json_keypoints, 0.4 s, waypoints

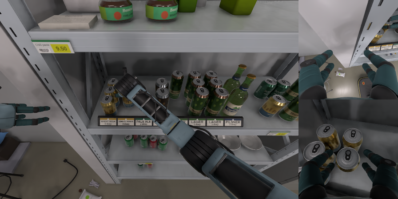R 638 113 113, 69 16 -70, 22 -98 0, 70, tips 19 -43 131, 19 43 131, -19 43 131, -19 -44 131. L 419 400 206, 70 -10 -71, -14 -99 1, 72, tips 19 44 131, 19 -44 131, -19 -44 131, -19 45 131. Base. Head 0 45. Camera 135 3 555, 70 0 -71, 0 -100 0
{"right": {"points": [554.5, 93.9, 197.9, 627.8, 156.8, 113.6, 647.5, 68.6, 113.2], "thumb": [19.0, -43.1, 131.4], "index": [18.6, 43.5, 131.0], "middle": [-18.6, 43.3, 131.0], "ring": [-18.6, -43.6, 131.3]}, "left": {"points": [335.1, 412.8, 290.8, 412.1, 354.6, 205.9, 425.2, 445.8, 205.3], "thumb": [19.1, 44.2, 131.5], "index": [18.6, -44.1, 131.0], "middle": [-18.6, -44.4, 131.1], "ring": [-18.6, 44.6, 131.0]}, "base": [0.0, 0.0, 0.000], "head": [-0.001, 0.786]}

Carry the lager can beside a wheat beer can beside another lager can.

{"right": {"points": [516.0, 59.6, 265.9, 600.6, 122.8, 193.3, 618.4, 34.4, 193.0], "thumb": [19.0, -43.4, 131.5], "index": [18.6, 44.2, 131.0], "ring": [-18.6, -43.5, 131.3]}, "left": {"points": [334.9, 412.6, 290.9, 411.9, 354.6, 205.9, 425.0, 445.5, 205.4], "index": [18.6, -43.8, 131.0], "middle": [-18.6, -44.0, 131.1], "ring": [-18.6, 44.4, 131.0]}, "head": [0.001, 0.786]}
